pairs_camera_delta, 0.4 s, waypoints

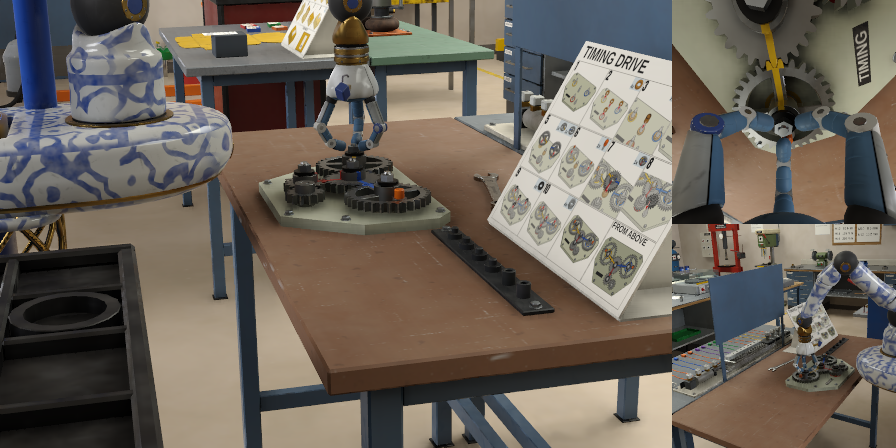R 31 -130 1831, 3 96 28, -75 -17 63, 27, tips 0 -21 132, 19 11 133, -18 10 133. Base. Camera 452, -3 -96 -28

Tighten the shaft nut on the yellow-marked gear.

position x=+0 y=+1 z=-1 rotation rx=-0.8 ry=-25.6 rz=-7.5 grip=-14 thumb thumb_x=+0 thumb_y=+7 thumb_z=+1 index index_x=-7 index_y=-4 index_z=+0 middle middle_x=+6 middle_y=-4 middle_z=+0 | base forward=+0 left=+0 turn_left=+0.0
